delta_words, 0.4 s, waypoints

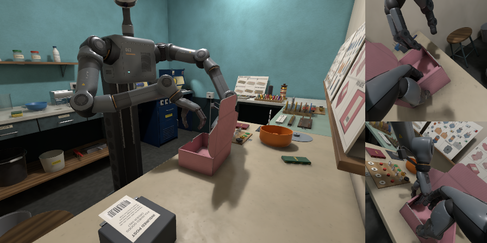R 49 252 762, 10 100 -1, 97 -10 -24, 50, tips 17 14 123, 27 80 125, 6 80 124, -16 80 121. L 162 345 777, 0 100 1, 55 -1 84, 4, tips 17 -47 121, 25 -67 124, 6 -68 123, -14 -68 121. Base. Camera 1204, 0 30 96, 100 1 0

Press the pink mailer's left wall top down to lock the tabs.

R right 31 down 18 away 46 tipnear 1 cw 20 tipright 7t500500500i500501499r500500500 L right 0 tipaway 0 close 4t504478487i499516495m500507498r500504499 B500500500
